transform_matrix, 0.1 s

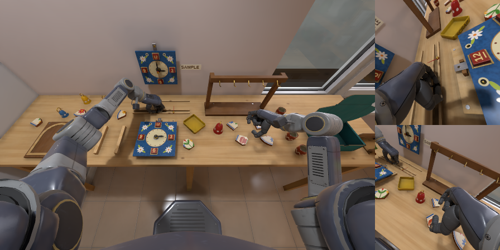R 435 -270 991, 0 34 -94, 98 16 6, 19, tips 17 23 107, 17 71 108, 6 44 74, -10 40 66, -22 39 59. L 639 178 857, 0 0 -100, -34 94 0, 1, tips 18 -34 106, 18 -57 108, 7 -44 66, -10 -40 59, -21 -40 53. Base. Head 0 55. Camera 106 -1 1488, 57 0 -82, 0 -100 0
right matrix: -0.174 0.985 -0.003 0.435 0.924 0.164 0.345 -0.270 0.340 0.057 -0.939 0.991; gripper: 0.019; thumb: 0.017 0.023 0.107; index: 0.017 0.071 0.108; middle: 0.006 0.044 0.074; ring: -0.010 0.040 0.066; little: -0.022 0.039 0.059
left matrix: -0.942 -0.336 -0.002 0.639 -0.336 0.942 0.002 0.178 0.001 0.003 -1.000 0.857; gripper: 0.001; thumb: 0.018 -0.034 0.106; index: 0.018 -0.057 0.108; middle: 0.007 -0.044 0.066; ring: -0.010 -0.040 0.059; little: -0.021 -0.040 0.053
base: 0.000 0.000 0.000
head: -0.002 0.959

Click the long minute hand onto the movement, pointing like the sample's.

right matrix: -0.174 0.985 -0.003 0.435 0.925 0.164 0.344 -0.270 0.339 0.056 -0.939 0.991; gripper: 0.020; little: -0.021 0.039 0.059
left matrix: -0.942 -0.337 -0.002 0.639 -0.337 0.942 0.002 0.179 0.001 0.003 -1.000 0.864; gripper: 0.000; thumb: 0.018 -0.041 0.103; index: 0.020 -0.049 0.104; middle: 0.007 -0.044 0.065; ring: -0.010 -0.041 0.059; little: -0.021 -0.041 0.053
